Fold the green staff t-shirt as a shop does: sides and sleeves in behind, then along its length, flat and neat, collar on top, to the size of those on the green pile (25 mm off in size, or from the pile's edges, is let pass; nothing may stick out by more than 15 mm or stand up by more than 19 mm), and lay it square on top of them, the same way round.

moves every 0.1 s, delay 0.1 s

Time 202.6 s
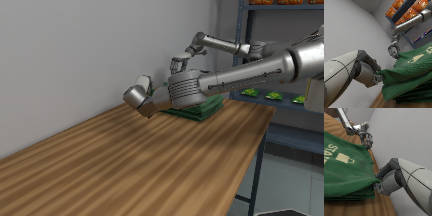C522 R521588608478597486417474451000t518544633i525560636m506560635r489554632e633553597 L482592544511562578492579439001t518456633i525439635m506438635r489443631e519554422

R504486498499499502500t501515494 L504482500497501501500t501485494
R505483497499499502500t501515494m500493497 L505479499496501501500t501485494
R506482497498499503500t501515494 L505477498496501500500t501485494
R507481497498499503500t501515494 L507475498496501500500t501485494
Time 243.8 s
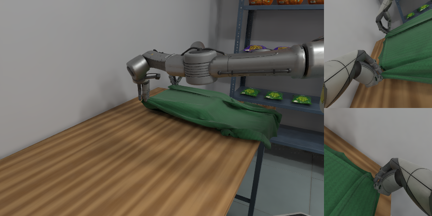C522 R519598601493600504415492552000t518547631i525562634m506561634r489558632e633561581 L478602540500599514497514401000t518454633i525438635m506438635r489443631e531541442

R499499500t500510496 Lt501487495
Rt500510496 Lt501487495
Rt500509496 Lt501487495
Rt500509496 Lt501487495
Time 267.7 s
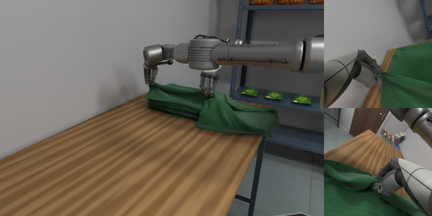C522 R555588520497600497438496422000t518545632i525561635m506561635r489556632e641558588 L486588567496597524518524405000t518454633i525438635m506438635r489443631e535533455

R506507505500501500500t501512495 L508507506t501487495
R505508505t501512495 L508508505501499500500t501487495
R505509505t501512495 L507509505501498500500t501487495
R505511505t501512495 L506510505t501487495
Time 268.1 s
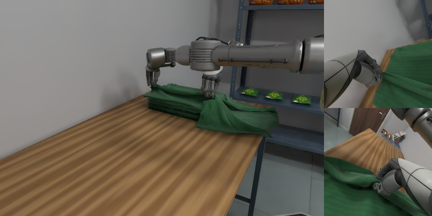C522 R557592522497600497437496422000t518545632i525561635m506561635r489556632e645560589 L489592570495597524519525405000t518454633i525438635m506438635r489443631e537535457

R505511504500501500500t501512495 L506510504501499501500t501487495e505505510
R504510503t501512495 L506510503t501487495e505506508
R503508502t501512495 L506508502501499500500t501487495
R503507501t501512495 L505506501t501487495
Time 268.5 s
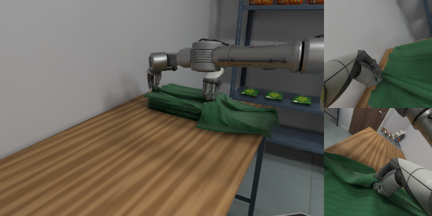C522 R558596524497600497437496423000t518545632i525561635m506561635r489556632e648563590 L490596572494597525520526406000t518454633i525438635m506438635r489443631e538536459

R502505501t501512495 L503504500t501487495
Rt501512495 Lt501487495
Rt501512495 Lt501487495
Rt501512496 Lt501487495
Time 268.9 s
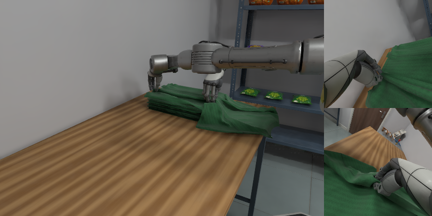C522 R559598525497600497437496423000t518545632i525561635m506561635r489556632e649564590 L491598573495597525521526406000t518454633i525438635m506438635r489443631e538538460

Rt501512496 Lt501487495
Rt501512495 Lt501487495
Rt501512495 Lt501487495
R501499500t501512495 L503499499t501487495
R502499501t501512495 L503499500t501487495
R503499502t501512495e501496502 L504499501t501487495
R503499503t501512495 L504498501t501487495
R503499504t501512495 L505498502t501487495
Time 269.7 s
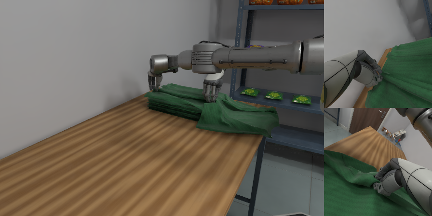C522 R559598525497600497437496423000t518545632i525561635m506561635r489556632e650563590 L491599574495597525521526406000t518454633i525438635m506438635r489443631e539538461

R503499505t501512495 L505498502t501487495
R504499505t501512495 L505498502t501487495
R504499505t501512495 L504498502t501487495
R504499505t501512495 L504499503t501487495
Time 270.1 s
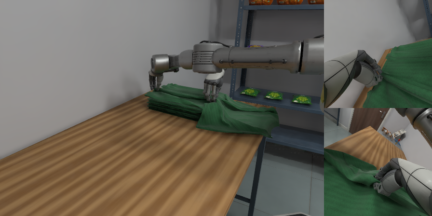C522 R560598528497600497437496423000t518545632i525561635m506561635r489556632e651562591 L492598575495597525521526406000t518454633i525438635m506438635r489443631e540538462

R504499505t501512495 L505499503t501487495
R504499505t501512495 L505499502t501487495
R503499504t501512495 L504498501t501487495
R502499502t501512496 L503498500t501487495
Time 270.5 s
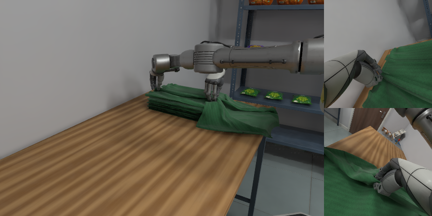C522 R562598530497600497437496423000t518545632i525561635m506561635r489556632e654562593 L493598577495597525521526406000t518454633i525438635m506438635r489443631e541538464

R501499501t501512496 L503498499t501487495
Rt501513495 Lt501487495
R501499500t501512495 Lt501487495
Rt501512495 Lt501487495
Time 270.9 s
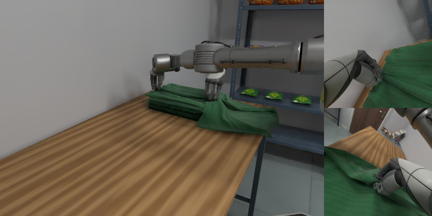C522 R562598531497600497437496423000t518546632i525561635m506561635r489556632e654562593 L493598578495597525521526406000t518454633i525438635m506438635r489443631e541538464

Rt501512495 Lt501487495
Rt501512495 Lt501487495
Rt501512495 Lt501487495
Rt501512495 Lt501487495
Rt501512495 Lt501487495
Rt501512495 L503499497t501487495
Rt501512495 Lt501487495
Rt501512495 L502498497t501487495
Rt501512495 Lt501487495
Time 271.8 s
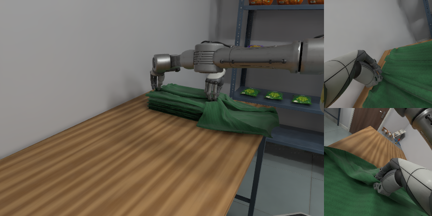C522 R562598531497600497437496423000t518545632i525561635m506561635r489556632e654562593 L494598578495597525521526406000t518454633i525438635m506438635r489443631e541538464

R500499498t501512495 Lt501487495
Rt501512495 L501499497t501487495
R499499497t501512495 L500499495t501487495
R499499496t501512495 L500499494t501487495
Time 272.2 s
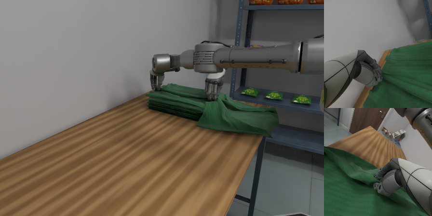C522 R562598531497600497437496423000t518545632i525561635m506561635r489556632e654562593 L493598577495597525521526406000t518454633i525438635m506438635r489443631e541538464

R498500494t501512495 L500499493t501487495
R498500493t501512495 L499500492t501487495
R497500493t501512495 L498500492t501487495
R497500493t501512495 L498499492t501487495
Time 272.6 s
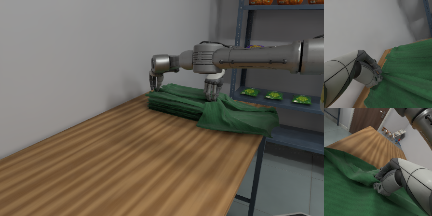C522 R561598529497600497437496423000t518545632i525561635m506561635r489556632e653562592 L492599575495597525521526406000t518454633i525438635m506438635r489443631e540538462

R498500494t501512496 L499499492t501487495
R498500495t501512496 L499499493t501487495
R498500495t501512495 L500499494t501487495
R499500496t501512495 L500499495t501487495
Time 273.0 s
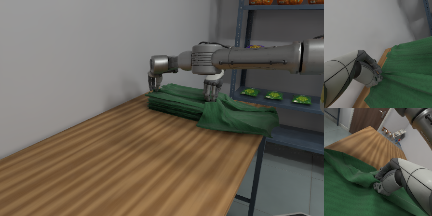C522 R560598527498600497437496423000t518545632i525561635m506561635r489556632e651563591 L491599573495597525521526406000t518454633i525438635m506438635r489443631e538539460

Rt501512495 Lt501487495
R500499498t501512495 Lt501487495
Rt501512495 Lt501487495
Rt501512495 Lt501487495
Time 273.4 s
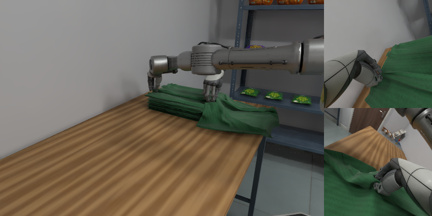C522 R559599526497600497437496423000t518545632i525561635m506561635r489556632e650563591 L490599572495597525521526406000t518454633i525438635m506438635r489443631e538539459

Rt501512495 Lt501487495
Rt501512495 Lt500490496i499508497m500505498
Rt501512495 L502499499t500492497
Rt501512495 L502498500t500493498i499507498m500504499
Rt501512495 L502498500t499499500i499503499m500502499r500497500
Rt501512495 L502498500t499507501i500498500m500498499r500492500
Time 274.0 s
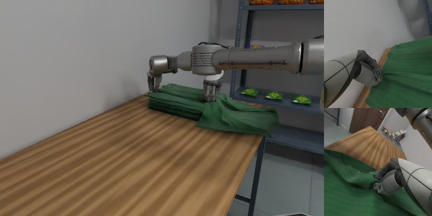C522 R559599526497600497437496423000t518545632i525561635m506561635r489556632e650563591 L490599573495597525521526406000t518455633i525439635m506438636r489443631e538539460

Rt501512495 L503498501t498509501i500496500m500496499r500491500
Rt501512496 L503497501m500497500r500495500
Rt501512496 L503497501t499506501i500496501m500496501r500496500
Rt501512495 L502497501i500497500r500497500
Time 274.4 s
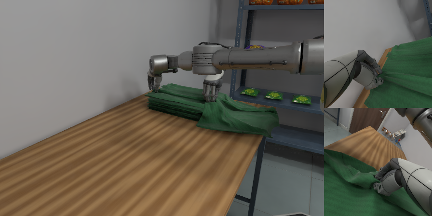C522 R559599526497600497437496423000t518545632i525561635m506561635r489556632e650563591 L490599574495597525521526406012t516464634i525435635m506435635r489435631e539539461

Rt501512495 L502497501t499504500i500496500m500496500r500495500
Rt501512495 L502496502t500502500i500498500r500498500
Rt501512495 L503496502t499504500i500496500m500496500r500496500
Rt501512495 L503496502t500502500i500498500m500498500r500498500
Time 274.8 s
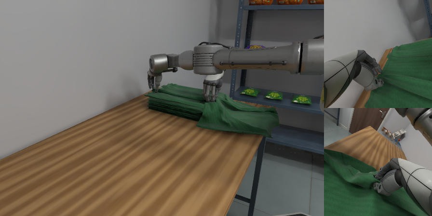C522 R559599526497600497437496423000t518545632i525561635m506561635r489556632e650563591 L490598575495597526521526406020t516468634i525431635m506431635r489430631e540539463

Rt501512495 L503496502t499505500i500495500m500496500r500495500
Rt501512495 L503495501t500502500i500498500m500498500r500498500
Rt501512495 L503494500t499505500i500496500m500495500r500496500
Rt501512495 L504490497t500502500i500498500m500498500r500499500
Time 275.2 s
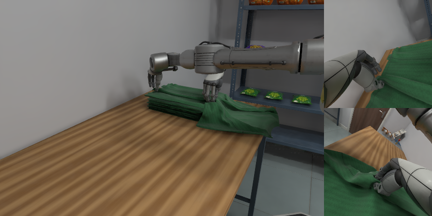C522 R559599526497600497437496423000t518545632i525561635m506561635r489556632e650563591 L491597577495597525521526406028t515472634i525427635m506427635r489426631e541539465

Rt501512495 L505484495499501500500t499505500i500495500m500495500r500496500
R501499499t501512495 L506477493498502500500t500502500i500498500m500499500r500498500e497484496
Rt501512495 L508473492498502500500t499504500i500496500m500496500r500495500
Rt501512495 L507476492498502500500t499503500i500497500m500496500r500496500
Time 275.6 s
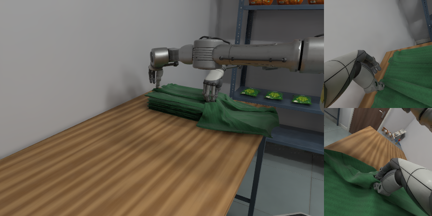C522 R559599526497600497437496423000t518545632i525561635m506561635r489556632e650563591 L492590575495597524519524405037t514476634i525423635m506423635r489422632e540535463

Rt501512496 L505487494i500497500m500497500
Rt501512496
Rt501512495
Rt501512495
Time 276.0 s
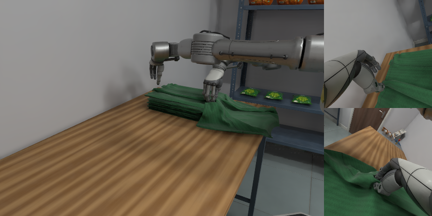C522 R559599526497600497437496423000t518545632i525561635m506561635r489556632e650563591 L493586574495597523518523404043t514478634i525420635m506420635r489419632e538530460

Rt501512495
Rt501512495 Lt500501500
Rt501512495 L501497493
Rt501512495 L501496487499501500500m500499500
Rt501512495 L500494480499503500500t500501500i500499500r500499500
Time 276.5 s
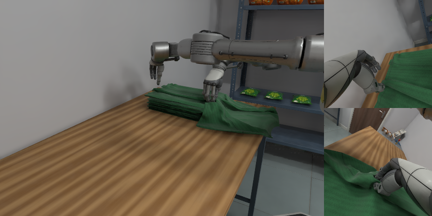C522 R559599526497600497437496423000t518545632i525561635m506561635r489556632e650563591 L493585573496597522518523404043t514479634i525419635m506419635r489419632e537530459

Rt501512495 L500492474499504500500
Rt501512495 L500492468498504499500t500502500i500498500m500499500r500498500
Rt501512495 L501491465498504499500t500501500i500499500r500499500e489492471
Rt501512495 L502491464498505499500t500502500i500499500m500498500r500499500
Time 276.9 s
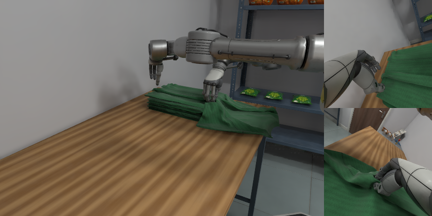C522 R559599526497600497437496423000t518545632i525561635m506561635r489556632e650563591 L493583562497598520513520403046t513480634i525418635m506418635r489417632e533527449

Rt501512495 L504492464498505499500m500499500
Rt501512495 L505494464497505499500i500499500m500499500r500499500
Rt501512495 L506494466497505500500i500499500m500499500r500499500
Rt501512496 L508494468498505500500t500501500i500498500r500498500
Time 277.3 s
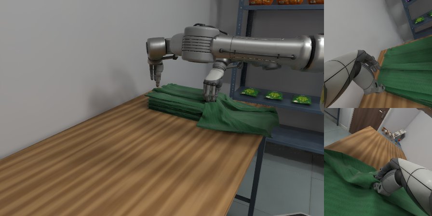C522 R559599526497600497437496423000t518545632i525561635m506561635r489556632e650563591 L494581547498598518506518402048t513482634i525417635m506417635r489417632e528523434

Rt501512496 L510496468498505499500i500499500r500499500
Rt501512495 L511497469498506499500t500501500i500499500m500499500r500499500e497496477
Rt501512495 L512498470497506499500t500501500r500499500
Rt501512495 L513498471497506500500i500499500m500499500
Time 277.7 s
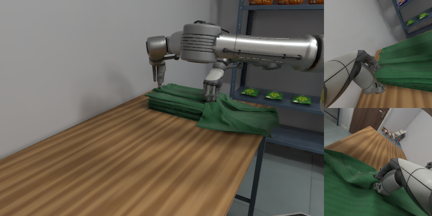C522 R559598526497600497437496423000t518545632i525561635m506561635r489556632e650563591 L498579534500599515499515401050t513482634i525416635m506416635r489415631e526521422

Rt501512495 L515500470498506500500t500501500i500499500m500499500r500499500
Rt501512495 L517500470498506499500i500499500
Rt501512495 L518501469498506499500t500501500i500499500m500499500r500499500
Rt501512495 L520502469498506500500e502498475
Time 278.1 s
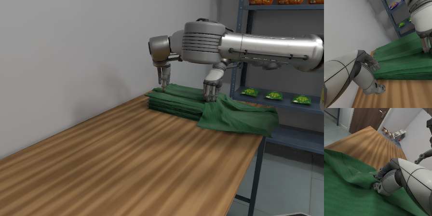C522 R559599526498600497437496423000t518545632i525561635m506561635r489556632e650563591 L504580522501599512491512401052t513483634i525415635m506415635r489414631e526519410

Rt501512495 L521503470498506500500t500501500i500499500m500499500r500499500e503496476
Rt501512495 L522503471498506499500
Rt501512495 L523504472498507499500
Rt501512495 L524504473498507500500
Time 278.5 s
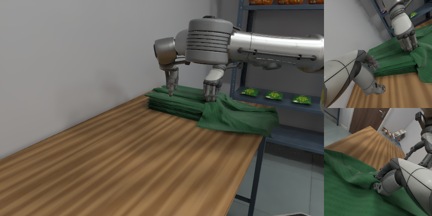C522 R559599526498600497437496423000t518545632i525561635m506561635r489556632e650563591 L512581510501599510482510402054t513484634i525414635m506414635r489413631e528518398

Rt501512495 L525505475498506500500t500501500
Rt501512495 L526505478498506500500
Rt501512496 L526506481498506500500e503499489
Rt501512496 L526508484498506500500e503498490
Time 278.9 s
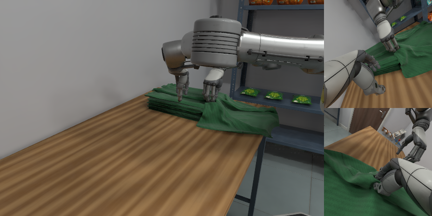C522 R559599526498600497437496423000t518545632i525561635m506561635r489556632e650563591 L522584499501600508473508404055t513485634i525414635m506414635r489413631e530517389

Rt501512495 L526511485498506500500e502500493
Rt501512495 L526515485498505500500
Rt501512495 L525518486499505500500
Rt501512495 L523518487499505500500
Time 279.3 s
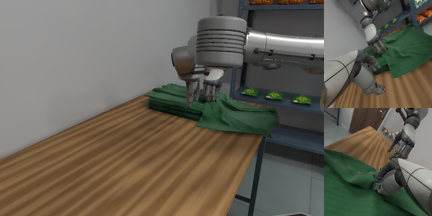C522 R559599526498600497437496423000t518545632i525561635m506561635r489556632e650563591 L532589493501600505466505406055t513485634i525414635m506414635r489413631e531517384

Rt501512495 L520517489499504500500
Rt501512495 L515513492499503500500
Rt501512495 L511509494499502500500
Rt501512495 L506504497
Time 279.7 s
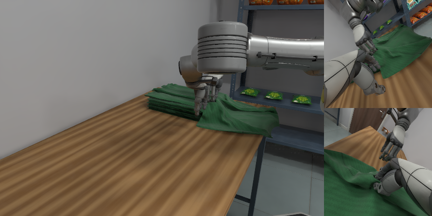C522 R559599526498600497437496423000t518545632i525561635m506561635r489556632e650563591 L539596489501600504461504408055t513485634i525414635m506414635r489413631e532519381

Rt501512495
Rt501512495
Rt501512495
Rt501512495
Rt501512495 L502499500
Rt501512496 L502500501500501500500
Rt501512496 L503501501
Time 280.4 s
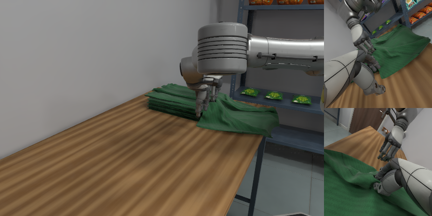C522 R559599526498600497437496423000t518545632i525561635m506561635r489556632e650563591 L540597488501600504461504408055t513485634i525414635m506414635r489413631e532520381

Rt501512495 L504503503500501500500i500499500m500499500r500499500
Rt501512495 L505506504500501500500
Rt501512495 L506508505500502500500t500501500
Rt501512495 L507509505
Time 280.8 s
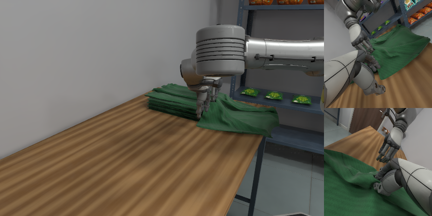C522 R559599526498600497437496423000t518545632i525561635m506561635r489556632e650563591 L541599490502600504459504409056t513485634i525413635m506413635r489413631e531521382

Rt501512495 L507509505500502500500
Rt501512495 L507510504
Rt501512495 L506510504500501501500r500499500e497505510
Rt501512495 L505510504500501501500
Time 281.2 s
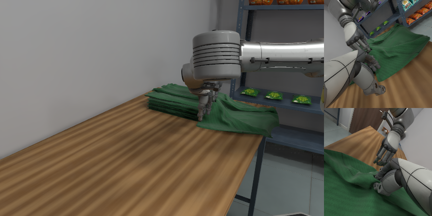C522 R559599526498600497437496423000t518545632i525561635m506561635r489556632e650563591 L543603492502600503457504410056t513486634i525413635m506413635r489412631e530524385

Rt501512495 L504510504
Rt501512495 L504511503500501500500
Rt501512495 L503511502
Rt501512495 L503511501
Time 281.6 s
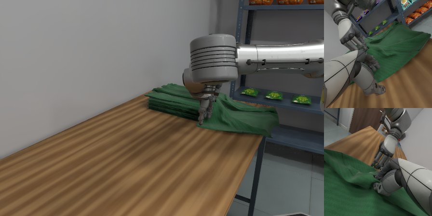C522 R559599526498600497437496423000t518545632i525561635m506561635r489556632e650563591 L545608493502600503455504411056t513486634i525413635m506413635r489412631e529526388

Rt501512495 L502512501
Rt501512496 L502512502
Rt501512496 L502511502
Rt501512495 L502510501
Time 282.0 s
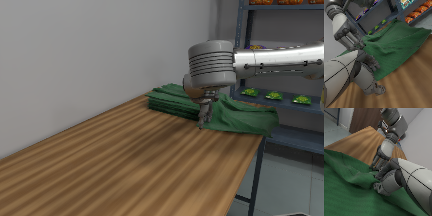C522 R559599526498600497437496423000t518545632i525561635m506561635r489556632e650563591 L545613494502600503455504411056t513486634i525413635m506413635r489412631e529530389

Rt501512495 L502508500
Rt501512495 L502506500
Rt501512495 L501503500
Rt501512495 L501502500
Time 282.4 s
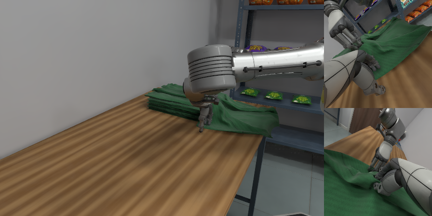C522 R559598526497600497437496423000t518545632i525561635m506561635r489556632e650563591 L545616494501600503456504410056t513486634i525413635m506413635r489412631e529532390

Rt501512495
Rt501512495
Rt501512495
Rt501512495 Lt500498500i500501500m500501500r500503500
Rt501512495 Lt500492499i500504500m500502500r500506500
Rt501512495 Lt501487498i500507499m500504499
Rt501512495 Lt501480497i499510499m500506499r500504500
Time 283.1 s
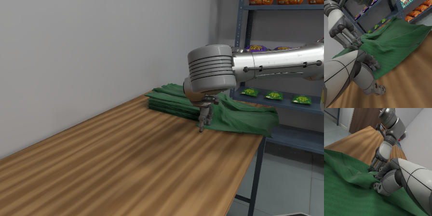C522 R559599526497600497437496423000t518545632i525561635m506561635r489556632e650563591 L545616494501600503456503410055t513485634i525414635m506413635r489415631e529532390

Rt501512495 Lt501483497i499510499m500506499r500504500
Rt501512496 Lt499508502i500496501m500500501r500498500
Rt501512496 Li501492501m500497501
Rt501512495 Lt498513502i501490501
